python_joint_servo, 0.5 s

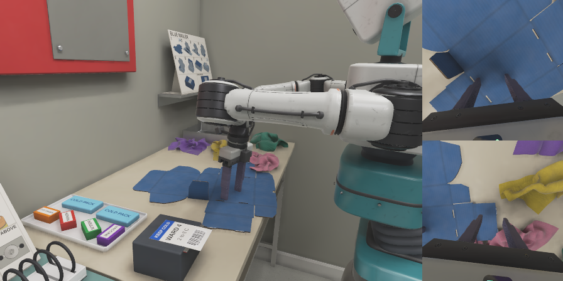R joints 90 42 -99 72 -84 75 -158, 577 -274 56, 7 11 -99, 14 -99 -10, 59. L joints 91 14 -106 92 -94 73 -107, 451 14 16, 7 -1 -100, -12 -99 0, 70. Torso joints 379. Base. Camera 74 784 429, 50 -83 -27, -85 -52 3
right.servo_j([1.579, 0.733, -1.725, 1.264, -1.459, 1.318, -2.766])
right.gripper.move(0.059)
left.servo_j([1.585, 0.236, -1.843, 1.605, -1.637, 1.280, -1.875])
left.gripper.move(0.070)
torso.move(0.379)
base.move(0.000, 0.000, 0.000)

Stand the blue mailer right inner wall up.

right.servo_j([1.555, 0.717, -1.725, 1.231, -1.462, 1.300, -2.783])
left.servo_j([1.569, 0.233, -1.856, 1.598, -1.654, 1.262, -1.873])
